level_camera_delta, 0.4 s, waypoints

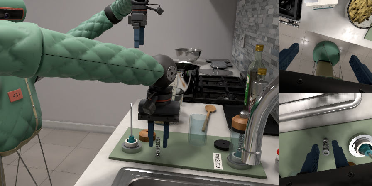R 56 346 695, 0 100 0, -99 0 16, 29. L 0 107 1138, 0 100 0, -16 0 -99, 110. Camera 1311, 0 28 96, 100 -1 0

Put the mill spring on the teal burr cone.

R500499499500500500479 L500500501500500500500
